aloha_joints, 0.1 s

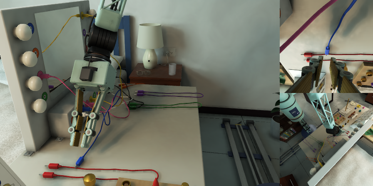R joints -8 68 91 -102 -40 33, 868 331 73, 5 64 -77, -100 9 0, 21. Torso joints 327. Camera 585 869 479, 17 -90 -41, -98 -17 -2
[-0.139, 1.187, 1.594, -1.785, -0.697, 0.573, 0.12, 0.327]

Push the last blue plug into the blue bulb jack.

[-0.148, 1.218, 1.579, -1.748, -0.683, 0.542, 0.12, 0.327]
